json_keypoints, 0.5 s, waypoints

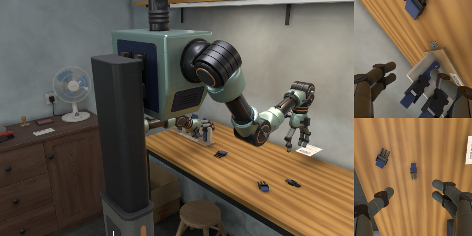R 581 -193 182, 0 0 -100, 100 -6 0, 69, tips 0 -43 146, 12 42 146, -12 43 147. L 538 303 108, 86 4 -52, -42 63 -66, 61, tips 0 40 145, 12 -38 146, -12 -38 146. Base. Camera -508 -817 724, 57 75 -33, 79 -61 -2
{"right": {"points": [581.5, -193.2, 302.0, 536.7, -190.6, 182.2, 625.2, -196.1, 181.8], "thumb": [0.0, -43.5, 145.8], "index": [11.5, 42.1, 146.5], "middle": [-11.5, 42.6, 146.5]}, "left": {"points": [435.7, 298.6, 169.7, 521.2, 328.4, 81.2, 555.5, 277.8, 134.1], "thumb": [0.0, 39.7, 145.2], "index": [11.5, -38.2, 146.4], "middle": [-11.5, -38.3, 146.3]}, "base": [0.0, 0.0, 0.000]}

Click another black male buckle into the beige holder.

{"right": {"points": [582.1, -193.2, 301.6, 537.6, -190.4, 181.8, 625.6, -196.0, 181.4], "index": [11.5, 42.6, 146.4], "middle": [-11.5, 42.4, 146.5]}, "left": {"points": [473.7, 258.5, 187.9, 514.5, 252.2, 68.1, 576.4, 276.6, 115.7], "thumb": [0.0, 39.9, 145.2], "index": [11.5, -38.5, 146.4], "middle": [-11.5, -38.6, 146.4]}, "base": [0.0, 0.1, 0.000]}
